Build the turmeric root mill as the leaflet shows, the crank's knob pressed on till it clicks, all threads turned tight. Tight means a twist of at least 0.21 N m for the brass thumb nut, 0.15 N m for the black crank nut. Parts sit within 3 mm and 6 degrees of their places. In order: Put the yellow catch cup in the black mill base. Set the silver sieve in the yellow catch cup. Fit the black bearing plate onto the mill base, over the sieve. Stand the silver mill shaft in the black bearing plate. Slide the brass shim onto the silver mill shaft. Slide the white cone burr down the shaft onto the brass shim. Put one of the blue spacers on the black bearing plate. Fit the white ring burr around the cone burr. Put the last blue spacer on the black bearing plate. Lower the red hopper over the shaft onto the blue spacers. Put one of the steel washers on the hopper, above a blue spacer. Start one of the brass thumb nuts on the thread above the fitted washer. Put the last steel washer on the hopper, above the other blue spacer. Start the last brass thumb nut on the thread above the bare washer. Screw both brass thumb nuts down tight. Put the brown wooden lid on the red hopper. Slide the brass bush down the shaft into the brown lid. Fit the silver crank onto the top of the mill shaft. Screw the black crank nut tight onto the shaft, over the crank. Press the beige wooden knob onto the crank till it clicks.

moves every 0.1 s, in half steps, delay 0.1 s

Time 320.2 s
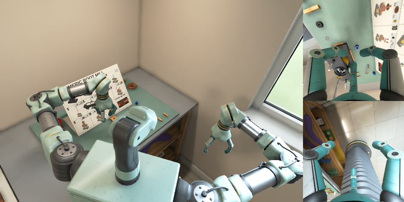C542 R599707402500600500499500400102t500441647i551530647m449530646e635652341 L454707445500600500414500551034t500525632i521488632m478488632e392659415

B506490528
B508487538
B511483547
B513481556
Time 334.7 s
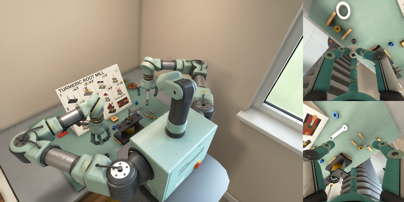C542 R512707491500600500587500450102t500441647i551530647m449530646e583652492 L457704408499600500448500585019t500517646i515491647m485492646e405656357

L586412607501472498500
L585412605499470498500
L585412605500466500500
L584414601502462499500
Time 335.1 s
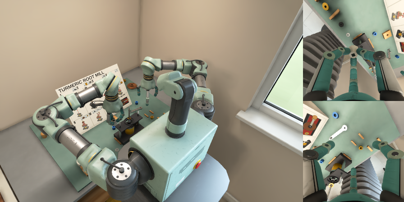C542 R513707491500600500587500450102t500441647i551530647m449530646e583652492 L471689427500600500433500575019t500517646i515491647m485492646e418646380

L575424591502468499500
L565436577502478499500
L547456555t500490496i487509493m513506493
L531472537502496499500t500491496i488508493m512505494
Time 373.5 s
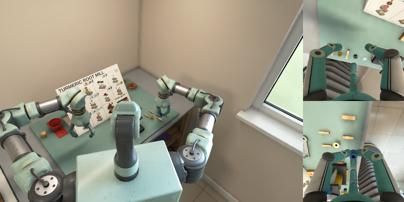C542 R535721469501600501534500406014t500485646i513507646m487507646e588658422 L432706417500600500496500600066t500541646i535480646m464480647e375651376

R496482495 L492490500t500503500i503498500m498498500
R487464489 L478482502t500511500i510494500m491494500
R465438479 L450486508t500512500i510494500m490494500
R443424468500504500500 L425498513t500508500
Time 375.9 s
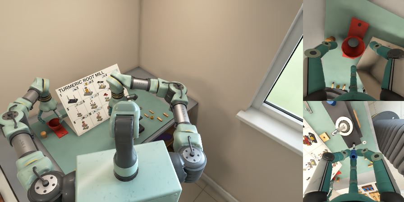C542 R475695435500600500482500402014t500485646i513507646m487507646e544649432 L376722453500600500493500600090t500553646i545474646m454474647e381655382

hold
hold
R504496499 L505496496
R506498498 L507494496
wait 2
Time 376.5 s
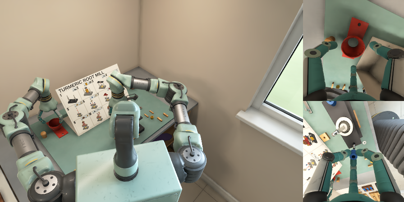C542 R475695436500600500482500402014t500485646i513507646m487507646e544649432 L377722453500600500493500600090t500553646i545474646m454474647e381655382

hold
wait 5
R503508497
R503518495
R503526495498500501500
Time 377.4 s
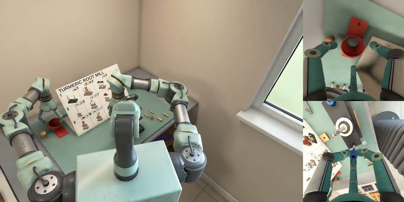C542 R476696436500600500482500402014t500485646i513507646m487507646e545649432 L377721453500600500493500600090t500553646i545474646m454474647e381655382

R503526497
R502522499
R502518499
R501510498
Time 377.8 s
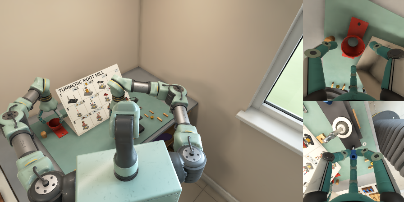C542 R476701435500600499482499402014t500485646i513507646m487507646e545653432 L377721453500600500493500600090t500553646i545474646m454474647e381655382

hold
hold
hold
R503510497 L503506495
R503522497 L501516496
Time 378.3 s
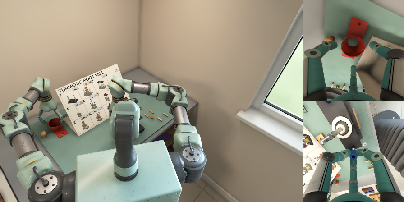C542 R476702435500600499482499402014t500485646i513507646m487507646e545654432 L377721453500600500493500600090t500553646i545474646m454474647e381655382

R503538497 L500530494
R502544499 L501534496
R502540499 L503534495
R502528499 L503526497500500500500
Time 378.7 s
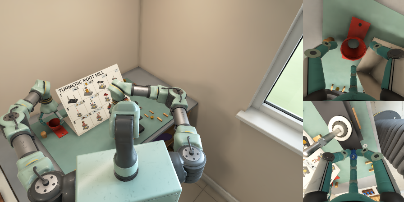C542 R476708435500600499482499402014t500485646i513507646m487507646e545658432 L377726453500600500493500600090t500553646i545474646m454474647e381658382

R503514497 L503518495
R503504497 L503510497
hold
L503500497
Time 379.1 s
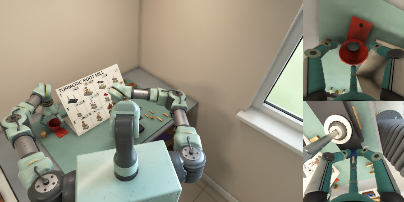C542 R476712435500600499482499402014t500485646i513507646m487507646e545661432 L377730453500600500493500600090t500553646i545474646m454474647e382660382

hold
hold
Rt500505498i494496497m506497497 Lt500495500i495503500m504502500
Rt500499500i499500500m501500500
Rt500498500i501501500m499501500 Lt500495500m504502500
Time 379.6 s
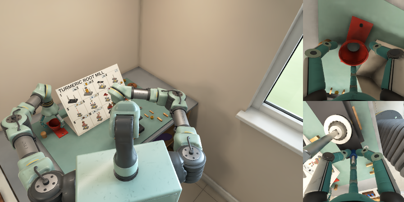C542 R476712435500600499482499402015t500485646i514507646m486508646e545661432 L377731453500600500493500600085t500550646i543475646m456475647e382661382

Rt500497500i502501500m498501500 Lt500495500i496503500m504503500
Rt500497500i503502500m497502500 Lt500495500i496503500m504503500
Rt500493500i507504500m494504500 Lt500495500i496502500m504503500
Lt500501500i496502500m504502500
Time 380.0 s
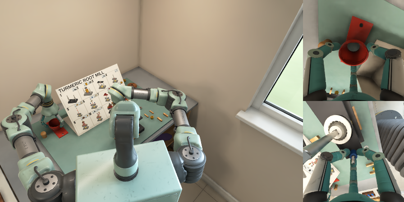C542 R476712435500600499482499402022t500481646i516509647m484509646e545661432 L377731453500600500493500600074t500545647i539478646m460478647e382661382

Rm496503500 Lt500499500i499500500m501500500
Lt500493499i492505499m509505499
Rt500499500i501501500 Lt500485497i484510496m517509496
Rm499500500 Lt500481496i478513494m522513494
hold
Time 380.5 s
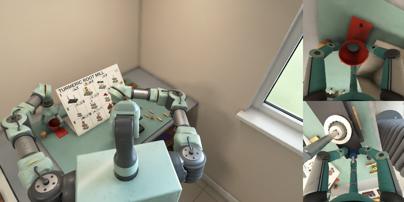C542 R476712435500600499482499402034t500475646i522513647m478513646e545661432 L377731453500600500493500600070t500543646i537479646m463478647e382661382

R501490498 L503488497t500483496
R501476498 L503472497
R507456490 L503444497
R518440476 L503414495
R542450457 L503384495
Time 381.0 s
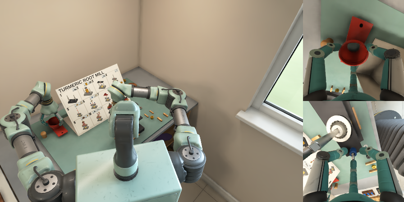C542 R476708435500600499482499402034t500475646i522513647m478513646e545659432 L377726453500600500493500600070t500543646i536479646m463478647e381659382

R573484440e565512496 L503360495
R603520436 L505344496
R624540445 L506338498
R636544460 L506336498
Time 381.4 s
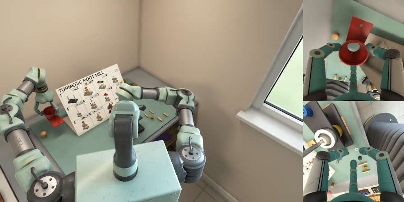C542 R489706425500600500482500402034t500475646i522513647m478513646e555658432 L377702453500600500493500600070t500543646i536479646m463478647e380646381

R641544469500500500500 L506338498
R640544473 L517340495
R635542477 L540348493
R625538479500500500500 L572370490500484500500
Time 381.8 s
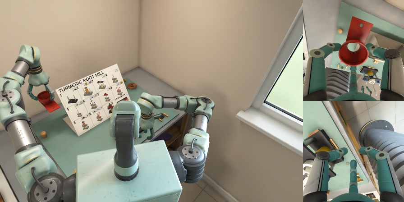C542 R513714420500600500482500402034t500475646i522513647m478513646e579664425 L378674453500600500493500600070t500543646i536479646m463478647e385629383

R610532484 L607404489500458500500
R586526486 L634446487498436501500e529478508
R560518492 L650482487498428501500
R534510495 L654506488499430498500
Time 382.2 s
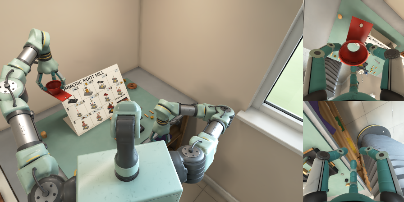C542 R531720418499600500482500402034t500475646i522513647m478513646e600666414 L397658452500600500468500595070t500543646i536479646m463478647e392618383

L654516488499432498500
R503498497 L654516488499434498500
L656516487499436498500
L658516487500436500500
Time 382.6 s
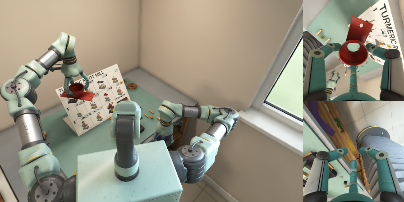C542 R535721418499600500482500402034t500475646i522513647m478513646e604666410 L424661451500600500433500574070t500543646i536479646m463478647e396620387

L658516487500436500500m521514494
L656516485500436500500e588534548
L654516488499434498500
L648518488499430498500
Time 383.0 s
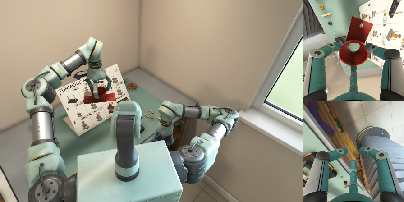C542 R535721418499600500482500402034t500475646i522513647m478513646e605666410 L452665449499600500410500543070t500543646i536479646m462479647e408625395

L636516489499420498500
L621514487502428499500e594518525
L607514489502450499500e588510517
L587512490502476499500e574506511
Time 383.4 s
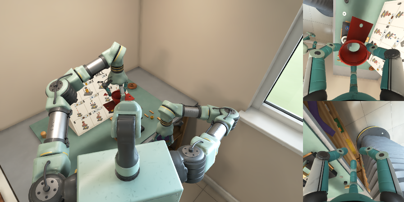C542 R535721418499600500482500402034t500475646i522513647m478513646e604666410 L477668448500600500400500501070t500543646i536479646m462479647e425630402

L562512493e558512509
L536508494e537510506
L515504496
hold
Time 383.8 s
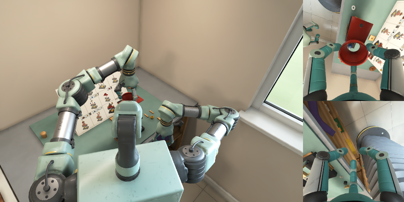C542 R535721418499600500482500402034t500475646i522513647m478513646e604666411 L488671448500600500400500494070t500543646i536479646m462479647e436631403

Li480513494
hold
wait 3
R495498497 L495498497
L493498496
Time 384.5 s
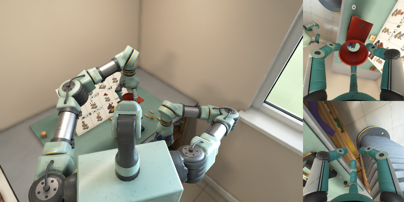C542 R535721418499600500482500402034t500475646i522513647m478513646e604666410 L488671448500600500400500494070t500543646i536479646m462479647e436631403

hold
R498498499
hold
L499496496
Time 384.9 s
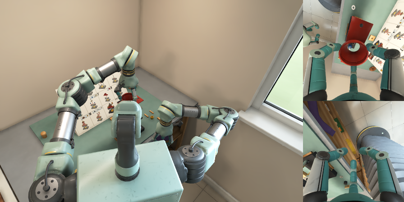C542 R534721418499600500482500402034t500475646i522513647m478513646e604666411 L487671448500600500400500494070t500543646i536479646m462479647e435632403

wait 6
L499506496
L500516494
L500522494
L499522496
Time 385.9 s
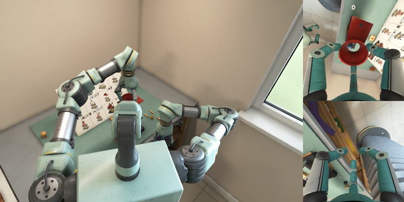C542 R534721418499600500482500402034t500475646i522513647m478513646e604666411 L487672448500600500400500495070t500543646i536479646m462479647e435633403

L497526497i481514494
L497534497
L499544496
L499552496
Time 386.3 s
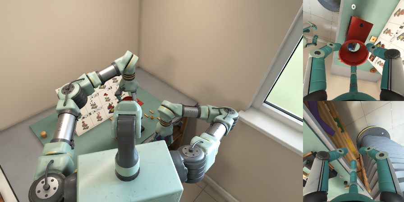C542 R534721418499600500482500402034t500475646i522513647m478513646e604666411 L487678447500600500400500495069t500543646i537480646m463479647e434637404

L499558496
L497556497
L497546497
L499534496
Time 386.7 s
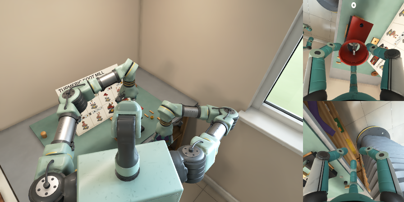C542 R534721418499600500482500402034t500475646i522513647m478513646e604666411 L487688447500600500400500495069t500543646i537480646m463479647e433644405

L499524496
L499516496
L499508496i480512494m520514494
L499504496
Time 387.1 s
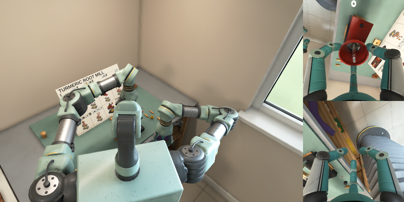C542 R534721418499600500482500402034t500475646i522513647m478513646e604666411 L487693447500600500400500494069t500543646i537480646m463479647e432648405

hold
hold
hold
L497506497
L497518497
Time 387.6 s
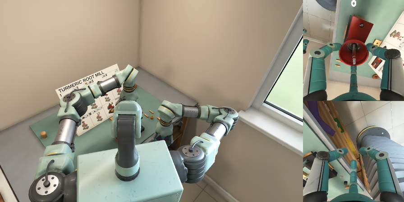C542 R534721418499600500482500402034t500475646i522513647m478513646e604666411 L488695447500600500400500495069t500543646i537480646m463479647e432649405

L497526497
L499522496
hold
hold
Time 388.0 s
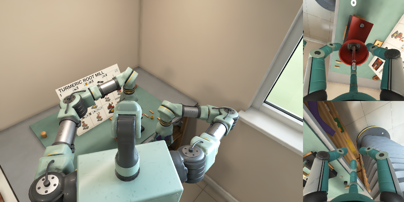C542 R534721418499600500482500402034t500475646i522513647m478513646e604666411 L487698447500600500400500495069t500543646i537480646m463479647e432652405

L497498497
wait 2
Rt500497501i502501501m497502501
Rt500483505i514508504m486508504
Rt500464505i532518504m469518504
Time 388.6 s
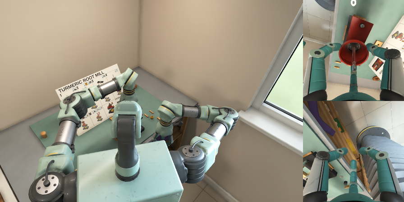C542 R534721418499600500482500402035t500474646i522513647m478513647e604666411 L487699447500600500400500495069t500543646i537480646m463479647e432652405

Rt500456501i542524500m459524500 Lm519514494
Rt500463496i535520496m465520496
Rt500477495m479512495
hold
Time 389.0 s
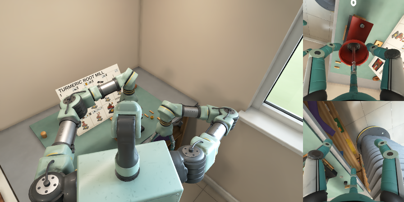C542 R534721418499600500482500402127t500428650i562536650m438536650e604666411 L487699447500600500400500495069t500543646i537480646m463479647e432652405

hold
L499498496
hold
Rt500512500i493496500m507496500 L499500496t500491499i490506498m510507498
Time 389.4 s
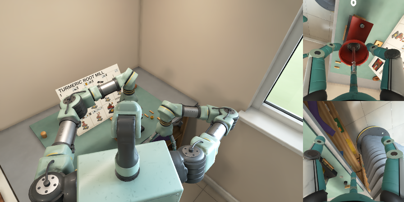C542 R534721418499600500482500402142t500418647i570540647m430541647e604666411 L487699447500600500400500495069t500543646i537480646m463479647e432652405

Ri490495500m510494500 Lt500499500i499500500m501500500
Rt500511499i491495499m510494499 Lt500501500i501499500m499499500
Rt500507499i492495499m509495499 Lt500503500i502499500m498499500
Rt500506500i491495500m510494500 Lt500504500i503499500m497499500
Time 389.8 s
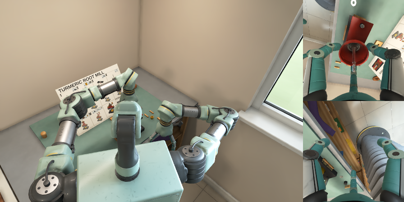C542 R534721418499600500482500402124t500430647i561535647m439535647e604666411 L487699447500600500400500495073t500545647i538479646m461478647e432652405

Rt500505500i490494500m511494500 Lt500508500i508496500m493496500
Rt500505500i490494500m511494500 Li507495500
Rt500507500i490494500m511494500 Lt500504500
Rt500508500i490494500m511494500
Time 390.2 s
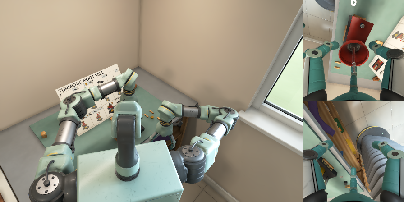C542 R534721418499600500482500402101t500437647i550529647m452528646e604666411 L487699447500600500400500495087t500552647i544475646m455475647e432652405

Rt500509500i490494498m511494496 Lm500499500
Rt500509500i490494494m510494492
Rt500509500i490494490m511493487
Rt500509498i489494488m510494490
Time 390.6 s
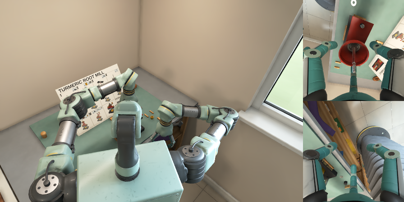C542 R534721418499600500482500402073t500448647i537521644m466520643e604666411 L487699447500600500400500495090t500553647i546474646m454474647e432652405

Rt500512492i490495491m509495494
Rt500512489i492496495m503499498
Rt500512489i498499499m503498500
Rt500510493i497498500
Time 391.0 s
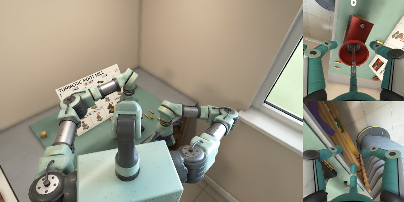C542 R534721418499600500482500402046t500463639i524514632m476514633e604666411 L487699447500600500400500495090t500553647i546474646m454474647e432652405

Rt500508497
Rt500502502m502499499
Rt500498502i494496497m507496496
Rt500499499i500499500m501500500
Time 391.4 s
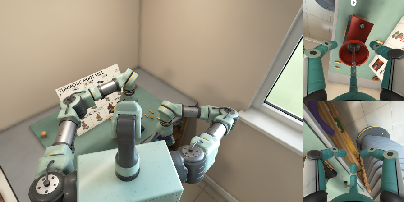C542 R534721418499600500482500402036t500473634i522513632m478513633e604666411 L487699447500600500400500495090t500553647i546474646m454474647e432652405

Rt500505497i499500500m501500500
R493492496t500504498i502502501m497502501 L499488496
R483482492i502501501m498501501 L499474496
R474476491500492500500 L497450497
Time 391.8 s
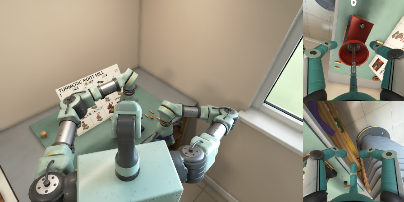C542 R534721418499600500482500402032t500475632i520512632m480512632e604666411 L487699447500600500400500495090t500553647i546474646m454474647e432652405

R470478488500474500500 L495426495
R468484488500452500500 L476424482
R470490488500430500500 L443446460
R468494490500414500500 L412488437e398514483
